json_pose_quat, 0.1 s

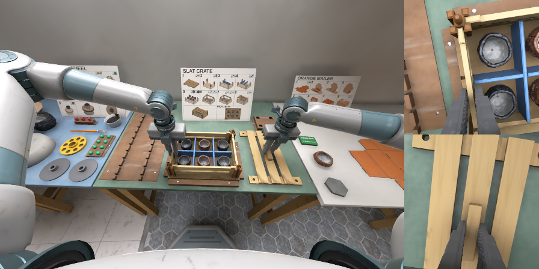R 506 -324 27, 0 -1 -100, -3 -100 1, 19. L 466 126 76, 0 1 -100, -3 -100 -1, 13. Base. Head 0 49. Camera 134 -1 582, 66 0 -75, 0 -100 0
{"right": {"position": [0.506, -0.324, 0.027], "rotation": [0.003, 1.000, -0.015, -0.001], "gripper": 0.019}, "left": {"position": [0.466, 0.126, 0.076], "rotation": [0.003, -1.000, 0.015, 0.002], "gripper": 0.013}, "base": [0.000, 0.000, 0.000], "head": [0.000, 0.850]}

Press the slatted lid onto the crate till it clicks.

{"right": {"position": [0.506, -0.325, 0.026], "rotation": [0.004, 1.000, -0.015, -0.001], "gripper": 0.000}}
